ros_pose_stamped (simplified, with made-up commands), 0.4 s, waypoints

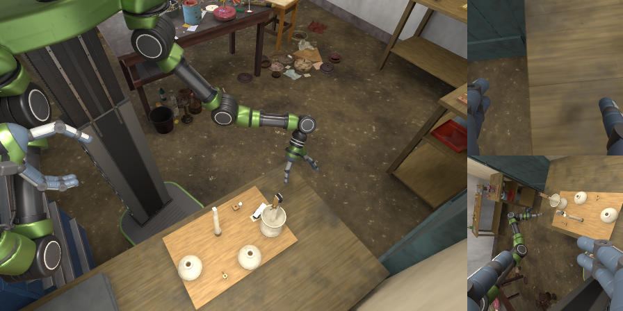R 368 -206 1449, 33 65 -69, 11 -75 -65, 77, tips 0 -48 145, 12 46 146, -12 46 146. L 620 456 874, 49 -12 -86, -44 -89 -13, 126, tips 0 75 145, 12 -74 147, -12 -74 147. Base. Camera 826 -237 1890, -40 45 -80, 76 65 -1
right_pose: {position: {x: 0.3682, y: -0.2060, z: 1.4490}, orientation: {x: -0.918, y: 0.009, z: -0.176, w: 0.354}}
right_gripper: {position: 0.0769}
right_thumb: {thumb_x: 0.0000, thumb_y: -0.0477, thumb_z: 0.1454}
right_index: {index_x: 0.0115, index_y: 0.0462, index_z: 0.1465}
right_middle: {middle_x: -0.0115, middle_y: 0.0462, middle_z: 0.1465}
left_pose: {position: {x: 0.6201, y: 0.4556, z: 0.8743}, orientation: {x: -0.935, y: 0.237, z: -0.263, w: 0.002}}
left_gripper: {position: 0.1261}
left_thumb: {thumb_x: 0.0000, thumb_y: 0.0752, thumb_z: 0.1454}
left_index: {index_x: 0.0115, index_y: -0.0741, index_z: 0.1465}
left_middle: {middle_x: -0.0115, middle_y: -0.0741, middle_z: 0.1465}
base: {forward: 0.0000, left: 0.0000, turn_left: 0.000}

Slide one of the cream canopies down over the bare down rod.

right_pose: {position: {x: 0.4427, y: -0.1813, z: 1.3605}, orientation: {x: -0.809, y: 0.143, z: -0.101, w: 0.561}}
right_gripper: {position: 0.0524}
right_thumb: {thumb_x: 0.0000, thumb_y: -0.0353, thumb_z: 0.1455}
right_index: {index_x: 0.0115, index_y: 0.0352, index_z: 0.1466}
right_middle: {middle_x: -0.0115, middle_y: 0.0352, middle_z: 0.1466}
left_pose: {position: {x: 0.6193, y: 0.4561, z: 0.8747}, orientation: {x: -0.935, y: 0.237, z: -0.263, w: 0.002}}
base: {forward: -0.0002, left: 0.0001, turn_left: 0.000}
